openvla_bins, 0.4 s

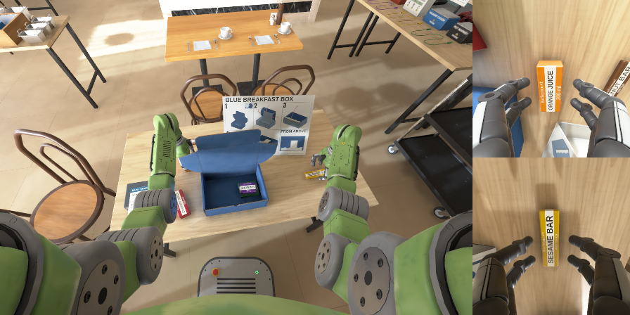R 399 59 892, 0 54 84, 20 82 -53, 56, tips 18 -36 147, 18 36 146, -18 36 146, -18 -36 146. L -220 9 902, 14 51 85, -23 -82 53, 68, tips 18 42 147, 18 -42 146, -18 -42 147, -18 42 147. Base. Head 0 57. Camera 829, 0 -54 -84

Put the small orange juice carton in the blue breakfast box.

128 128 128 128 128 128 113 128 128 128 128 128 128 128 128 128 128 128 128 127 128 129 128 128 128 137 128 128 128 128 128 128 128 128 128 128 128 128 128 128 128 128 128
